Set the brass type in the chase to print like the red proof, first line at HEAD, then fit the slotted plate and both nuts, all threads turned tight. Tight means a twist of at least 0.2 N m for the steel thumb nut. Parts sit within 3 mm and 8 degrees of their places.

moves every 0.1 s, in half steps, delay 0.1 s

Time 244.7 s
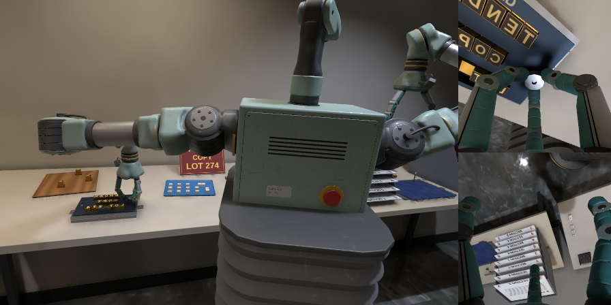C517 R644534460500600500418500558142t500418647i571541647m429541647e681508410 L415626475500600500537500593021t500518646i516492646m484490646e398550409

L504496495500660500500i488505494
L504496495500662500500
L504496495498660501500
L502496496500658500500
L501496494500656500500
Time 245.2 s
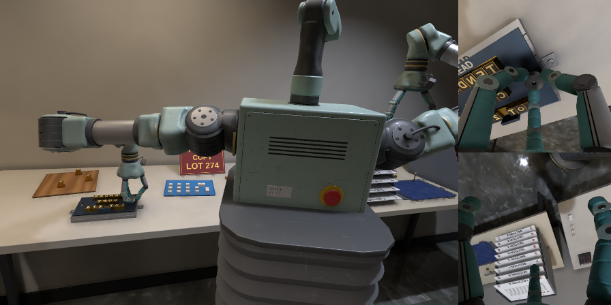C517 R644534460500600500418500558142t500418647i571541647m429541647e681508410 L415626475500600500600500509021t500518646i515491646m483490647e398549409

L501496494500656500500
L501496494500652500500i488506494m513508493
L501496497500622500500
L501496497500586500500
L501496497500554500500t501493498i490505496m511507495
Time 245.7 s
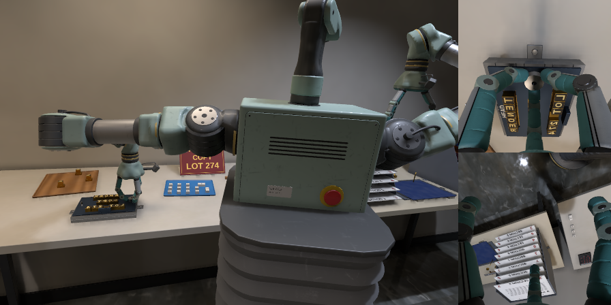C517 R644534460500600500418500558142t500418647i571541647m429541647e681508410 L415626475500600500562500422021t500518646i515491646m483490646e398548409

L501496497500540500500t501495498i492504497m509506496
L501496497500534500500t501494498
L501496497500534500500t501494497
L501496497500534500500t501494497i491504496
L501496497500534500500
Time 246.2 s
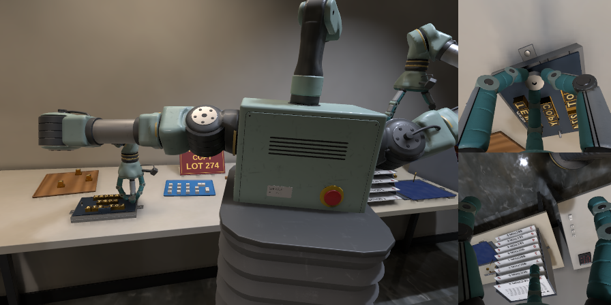C517 R644534460500600500418500558142t500418647i571541647m429541647e681508410 L415626475500600500538500407021t500518646i515491646m483490647e398548409

L501498497500534500500e498486508
L502498499501526502500
L502498499501516502500
hold
hold
